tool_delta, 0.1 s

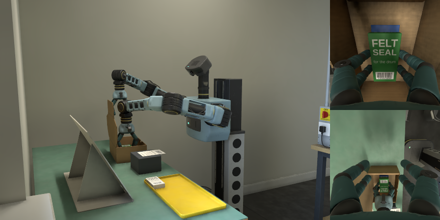R -270 244 1769, 1 100 0, 95 -1 32, 62, tips 19 -39 131, 19 39 131, -19 39 131, -19 -39 131. L -209 407 1565, 1 100 0, -95 1 -32, 51, tips 19 33 130, 19 -34 131, -19 -34 131, -19 33 131. Base. Camera 456, 0 13 99, 100 1 0

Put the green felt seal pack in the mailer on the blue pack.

R500500500500500500501t500500500i500500500m500500500r500499500 L500500513500500500485t500493499i500511498m500512498r500487497 B500500500
